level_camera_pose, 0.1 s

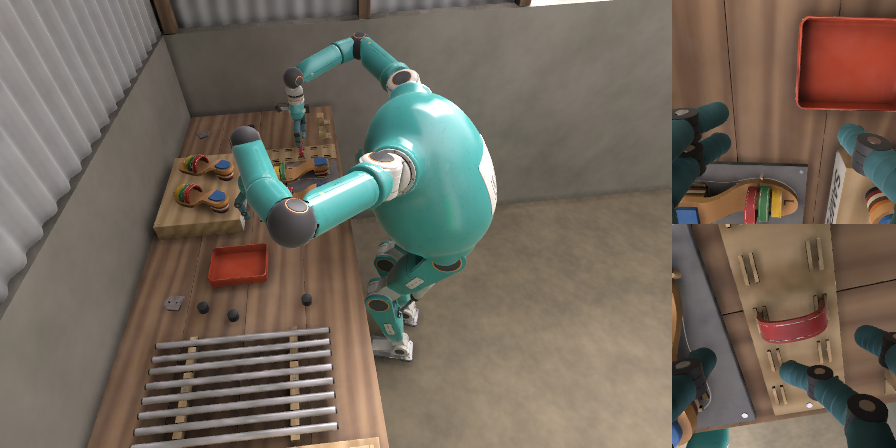R -176 862 1352, 0 100 0, 6 0 100, 67, tips 0 -55 146, 12 55 147, -12 4 144. L -233 756 802, 1 100 0, -100 1 -7, 73, tips 0 46 145, 12 -44 146, -12 -44 147. Base. Camera 956, -3 71 71, 100 4 0
R456715588500600500506500600067t500500500i500500500m500500500 L442689451501600500400501493073t500500500i500500500m500500500 B500500500

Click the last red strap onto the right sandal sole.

R456718590500600501506499600067t500499500i500501500 L442689450501600500400501493073
